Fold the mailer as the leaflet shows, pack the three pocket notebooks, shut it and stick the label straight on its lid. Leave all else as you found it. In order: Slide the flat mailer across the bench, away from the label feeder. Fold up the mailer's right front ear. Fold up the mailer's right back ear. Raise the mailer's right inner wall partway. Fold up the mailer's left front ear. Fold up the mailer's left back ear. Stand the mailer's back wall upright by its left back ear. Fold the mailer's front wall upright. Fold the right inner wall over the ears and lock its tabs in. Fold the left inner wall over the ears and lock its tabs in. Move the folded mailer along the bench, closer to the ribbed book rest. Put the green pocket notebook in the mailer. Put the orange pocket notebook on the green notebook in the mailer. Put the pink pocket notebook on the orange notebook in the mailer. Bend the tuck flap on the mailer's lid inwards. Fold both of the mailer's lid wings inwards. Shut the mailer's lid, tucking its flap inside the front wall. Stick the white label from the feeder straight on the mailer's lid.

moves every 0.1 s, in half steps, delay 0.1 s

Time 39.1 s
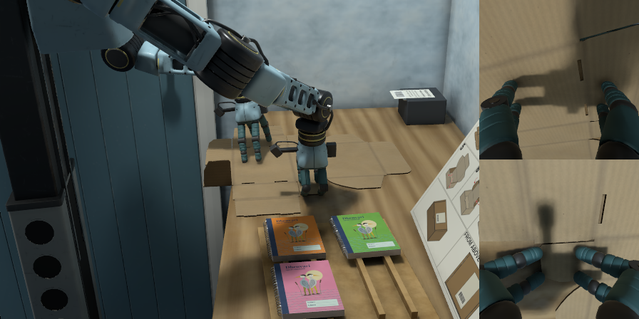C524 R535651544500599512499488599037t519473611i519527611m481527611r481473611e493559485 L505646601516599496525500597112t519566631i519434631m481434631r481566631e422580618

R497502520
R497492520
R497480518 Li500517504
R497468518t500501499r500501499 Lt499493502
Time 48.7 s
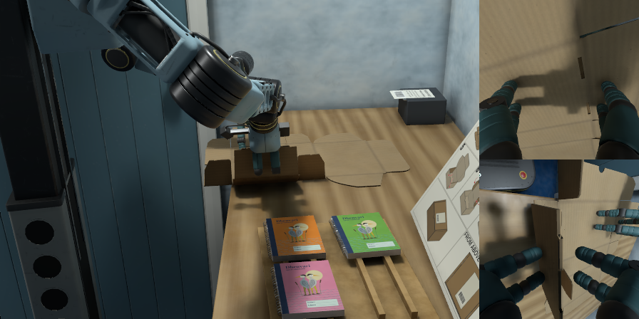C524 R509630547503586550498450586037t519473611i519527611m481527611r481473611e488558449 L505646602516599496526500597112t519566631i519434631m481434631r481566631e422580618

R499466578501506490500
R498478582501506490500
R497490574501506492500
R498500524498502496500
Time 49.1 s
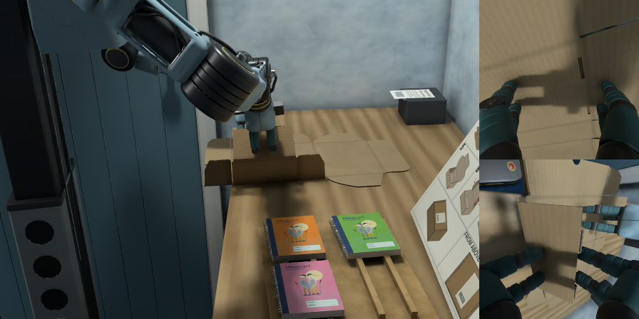C524 R509624560510586550498450587037t519474611i519527611m481527611r481474611e491560458 L505646602516599496526500597112t519566631i519434631m481434631r481566631e422580618

R500508466498498502500
R501516422496496506500 Lt499498500
R504520406496496506500
R503526402494498502500
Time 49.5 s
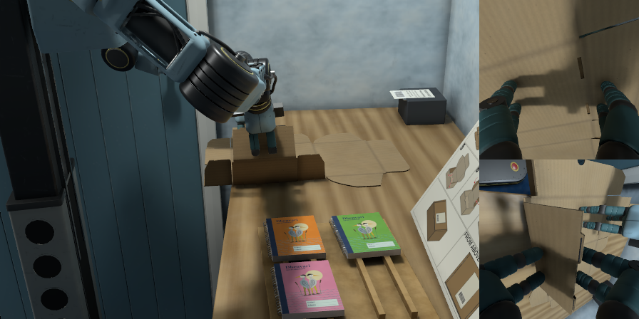C524 R509626555509587549497452587037t519474611i519527611m481527611r481474611e490560457 L505646602516599496526500597112t519566631i519433631m481434631r481566631e422580618

R503522402492500501500
R501488422486504495500
R502452446479506489500
R502438470479506487500 Li500501501
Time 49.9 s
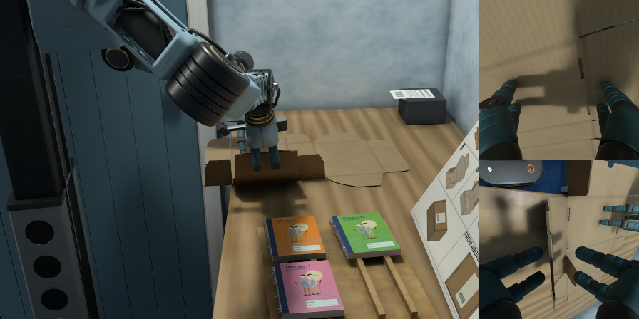C524 R510627538510590543498457590037t519474611i519527611m481527611r481474611e487556445 L505646602516599496526500597112t518566630i519434631m481434631r481566631e422580618

R501446484483504489500
R502466494 Lt500498502
hold
hold
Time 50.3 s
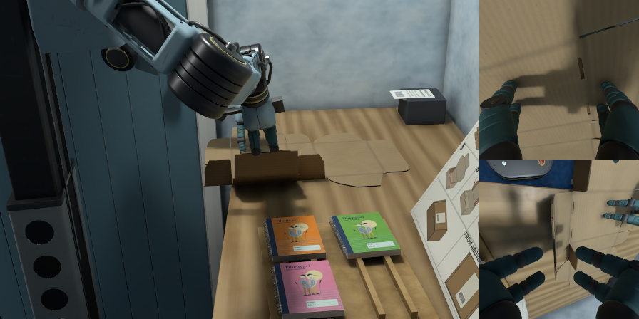C524 R510618535516592535497465594037t519474611i519527611m481527611r481474611e488553442 L505646602516599496526500597112t518566631i519434631m481434631r481566631e422580618

hold
hold
R498498496496494498500t500488510i500513512m500513512r500487512 L495518484
R493494488494486496500t500479519i500526520m500525520r500474520e508484493 L494516472504504498500
R491488479490476495500t500465517i500535517m500535517r500465517 L493518456
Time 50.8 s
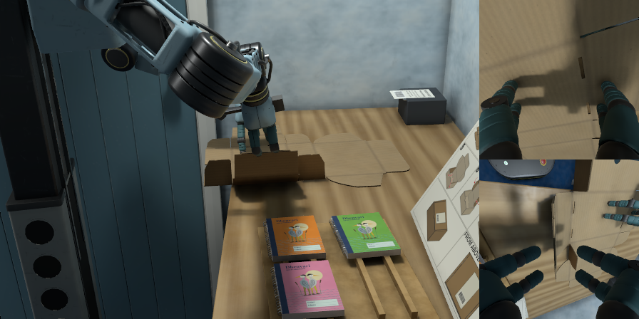C524 R510618535516593534495467594050t519467617i519533618m481533618r481467617e489552442 L505646601516599496526500596112t519567631i519435632m481434631r481566631e422580618

R488486469488468495500t500472509i500528509m500528509r500472509 L495518450504504498500
R488484465486464495500m500517502 L494518446504504496500t500498500i500500499
R485484463486462495500i500507500 L494516444504506496500t500497500
R486484465486462495500 L492516444
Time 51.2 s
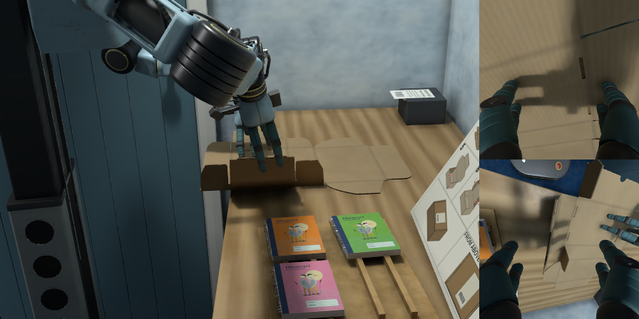C524 R507615529513595529476474594112t519435631i519565631m481565631r481435631e490548440 L505646593516599495529500596112t518567631i519435631m481434631r481566631e423581616

R486482465486462495500r500499500 L492516444504504498500i500499500
R484484465486462495500 L492516444504504498500
R484482465485462493500 L492516444504504496500
R486484465485464493500 L492516444504504496500t500497502e496508468
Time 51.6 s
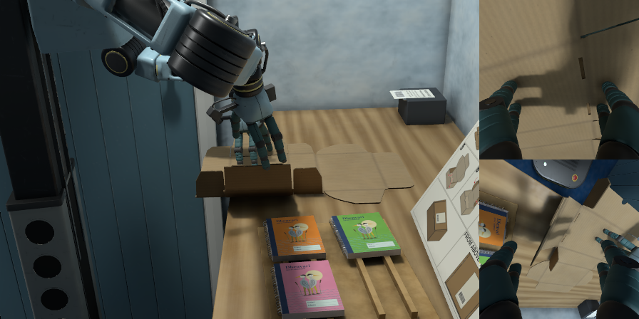C524 R505612523510597524453484587112t519434631i519566631m481566631r481434631e490543436 L504647584515599495532500595112t518567630i519434631m481434631r481566631e424582612

R486484467486466495500 L492516446t500496502e498508466
R490488473488472497500 L493516454504502498500i500499501e498506472
R493492480492480497500 L493516462504502498500e499504478
R495496488496488498500 L496516476
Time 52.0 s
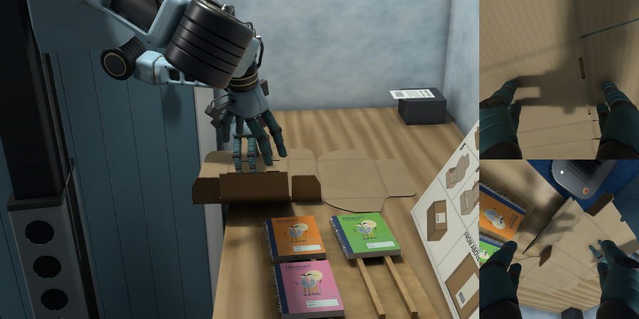C524 R502609518510598518436492576112t519434631i519566631m481566631r481434631e489540434 L503646576515599494534500594112t518566631i519434631m481434631r481566631e424583608

hold
L495516492t500496502
L496516494502500496500
hold
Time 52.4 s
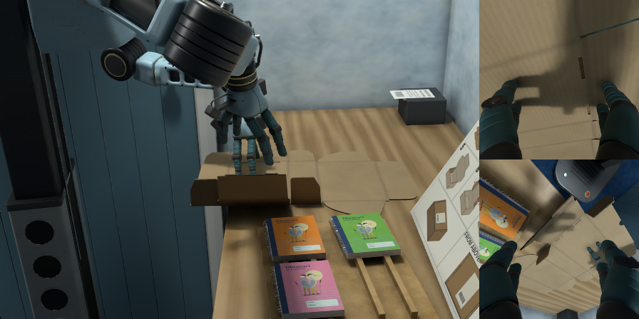C524 R502609517510598517433494574112t519434631i519566631m481566631r481434631e489539433 L503646575515599494535500594112t519566631i519433631m481434631r481566631e425584606

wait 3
R500500498 Li500500499
R500500496 Lt500495502
hold
hold
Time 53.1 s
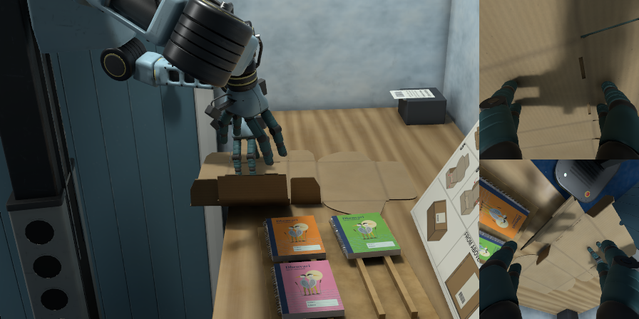C524 R502609516510598517433493574112t519434631i519566631m481566631r481434631e489539433 L503646574515599494535500594112t519567631i519434631m481434631r481566631e425584606

hold
R494506506498494500500 L496502500t500491501i500507501m500506500r500494500
R489510515496486500500 L496486504t500486500i500514501m500512500r500488500
R492516531492476501500 L495462512502498498500t500488500m500512500r500488500
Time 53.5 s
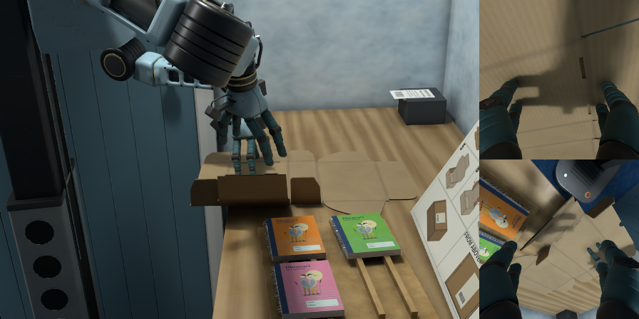C524 R502610517509598517432494573112t519434631i519566631m481566631r481434631e489539433 L503646574516599495535499594112t519564631i519436630m481437631r481563631e425584606

R497520544490466501500 L490444523498496498500t500489499i500513500m500511499r500489499
R498522554490460501500 L475446538492492503500t500489500i500511500m500511500r500489500
R498522558490458501500 L460460555486486507500t500488495i500511496m500511496r500489496
R500522558490458501500 L448474564483482509500t500487487i500512489m500512489r500488489e448486530
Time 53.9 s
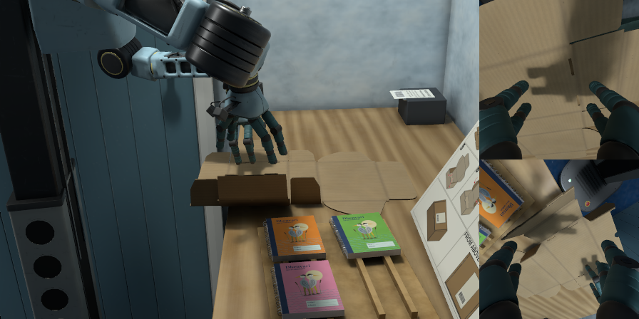C524 R501614526505599512416497554112t519434631i519566631m481566631r481434631e496542445 L500637580515599492530503595075t519545630i519454631m481453631r481547631e419582611

R502524556490458501500 L444482566483480511500t500484483i500516484m500516484r500484484
R504524556490458501500 L442486566483480511500t500487485i500515484m500515484r500485484
R504524554490460501500 L442488566483480511500t500494494i500508492m500508492r500492492
R502522554490460501500 L446490562483482509500t500493497i500512495m500512495r500488495
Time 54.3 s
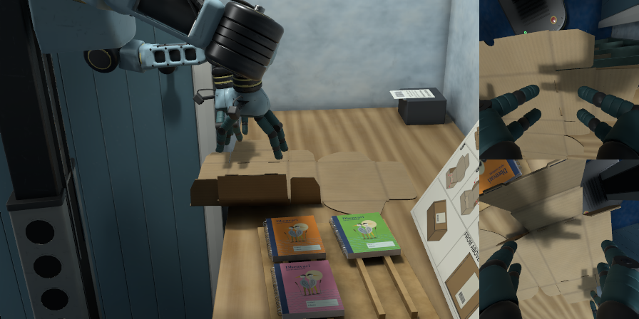C524 R502619536501600506405499530112t519434631i519566631m481566631r481434631e501544459 L490634592510598482517516597041t519528613i519471615m481470614r481530614e409579617

R502520552490462501500 L452490555485484509500t500498499i500503497m500503497r500497497
R501518542492468501500 L463492543488488507500t500495498i500507497m500508497r500492497
R500514530496476500500 L472494530490490507500t500490493i500516490m500516490r500484490
R499508516498486500500 L483498515t500499498i500501498m500502498r500498498
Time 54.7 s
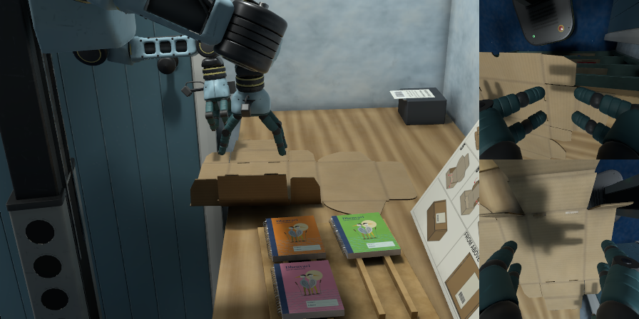C524 R502622544500600500401500512112t519434631i519566631m481566631r481434631e503545469 L483633600508596475509524597030t519524611i519477612m481477612r481523612e403576620

R498502506 Lt500503500i500495499m500495499r500505499
Lt500507503i500489503m500489503r500511503
Li500493502
hold
